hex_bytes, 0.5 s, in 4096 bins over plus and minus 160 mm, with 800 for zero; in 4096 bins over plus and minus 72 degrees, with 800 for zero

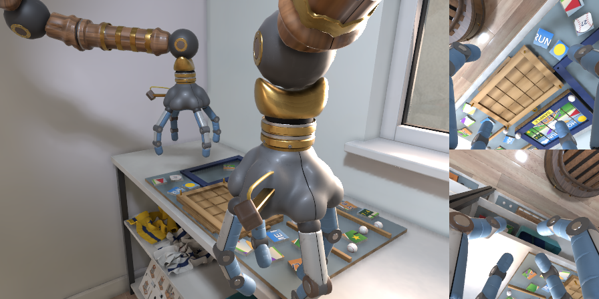R 70 284 350, 0 100 1, -31 -1 95, 70, tips 0 -50 179, 40 0 179, 0 40 179, -40 0 179. L -106 278 926, 2 100 1, -57 0 82, 172, tips 0 96 179, 96 0 179, 0 -96 179, -95 0 179. Base. Camera 488, 0 31 95, 100 0 0

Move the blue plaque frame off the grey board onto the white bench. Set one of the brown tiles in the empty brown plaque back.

80C8017F4800800800C1B80087E7E67968007DA8007967DB86A8007DB8008008008008008001EA800800800800800800800800800800800800800800800
